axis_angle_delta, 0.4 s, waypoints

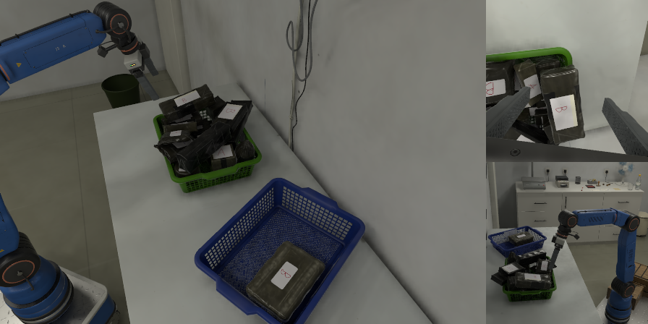R 872 -340 257, 34 -12 -93, 83 51 23, 116. Camera -31 -1056 886, 68 28 -67, 38 -93 -1

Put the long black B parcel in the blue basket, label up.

position: 4.4 -4.0 -4.8; rotation: -0.82 0.14 0.56 21.3
